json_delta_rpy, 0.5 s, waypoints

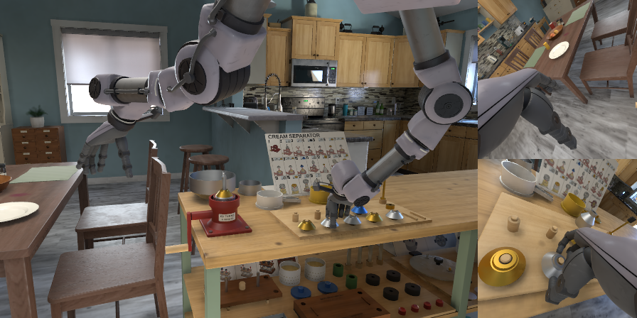R 171 -494 821, 7 3 -100, 25 -97 -1, 31, tips 15 15 109, 24 77 110, 5 44 71, -11 40 64, -27 38 58. L 641 -28 1046, 0 0 -100, -100 0 0, 96, tips 15 12 123, 26 -105 124, 5 -106 125, -16 -106 122, -40 -102 103. Base. Camera -34 564 1241, 45 -87 -19, -89 -46 0

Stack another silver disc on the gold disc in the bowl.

{"right": {"position": {"x": 0.7, "y": 1.0, "z": 20.3}, "rotation": {"roll": -0.1, "pitch": 0.1, "yaw": 0.0}, "grip": 0.15, "thumb": {"thumb_x": 1.1, "thumb_y": 4.7, "thumb_z": -1.0}, "index": {"index_x": 0.0, "index_y": -4.0, "index_z": -1.1}, "middle": {"middle_x": 0.0, "middle_y": 0.0, "middle_z": -3.1}, "ring": {"ring_x": 0.0, "ring_y": 0.6, "ring_z": -3.1}, "little": {"little_x": -0.1, "little_y": 0.4, "little_z": -3.1}}, "left": {"position": {"x": 0.1, "y": 0.4, "z": 0.2}}, "base": {"forward": 0.1, "left": 0.0, "turn_left": 0.0}}
